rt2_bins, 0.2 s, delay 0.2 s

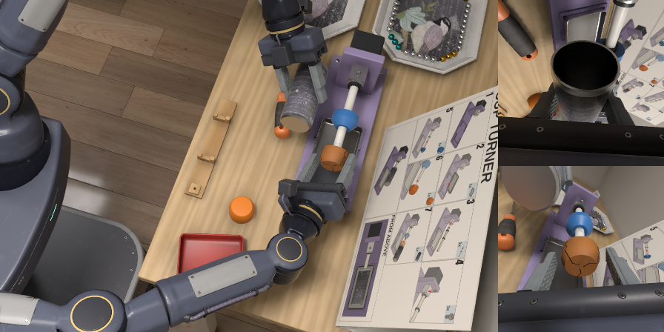R 663 280 952, 16 96 -21, 83 -2 55, 66. L 583 372 997, 47 -51 -72, 83 -3 56, 56. Camera 630 -198 1948, -10 39 -92, 96 29 2

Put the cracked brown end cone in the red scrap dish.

0 128 129 128 128 128 128 195 128 128 128 128 128 128 147
